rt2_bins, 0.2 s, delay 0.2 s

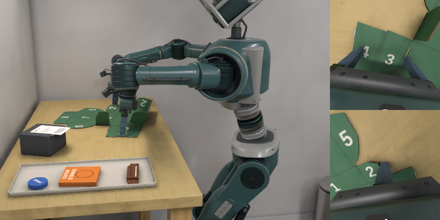R 610 -176 17, 14 -2 -99, 3 -100 2, 0. L 441 123 16, 14 5 -99, 37 -93 0, 110. Base. Camera -158 1500 512, 28 -92 -27, -96 -29 0

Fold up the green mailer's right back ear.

0 127 132 136 128 128 128 254 128 128 128 128 128 128 0 128 128 128
